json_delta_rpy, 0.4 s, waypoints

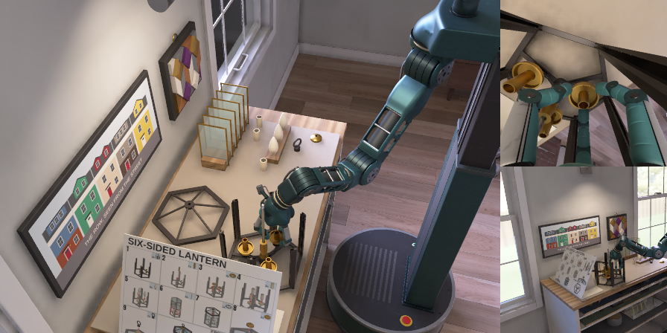R 403 412 919, -1 0 -100, -95 -31 1, 41, tips 0 -28 152, 25 15 152, -26 15 152. Base. Camera 174 1267 2116, 23 -66 -71, -95 -31 -3

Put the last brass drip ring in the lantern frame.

{"arm": {"position": {"x": -0.1, "y": 0.4, "z": -20.0}, "rotation": {"roll": 0.1, "pitch": -0.1, "yaw": 0.0}, "grip": 0.18, "thumb": {"thumb_x": 0.0, "thumb_y": 11.7, "thumb_z": -4.0}, "index": {"index_x": -11.0, "index_y": -8.0, "index_z": -5.0}, "middle": {"middle_x": 12.0, "middle_y": -13.0, "middle_z": -6.0}}}
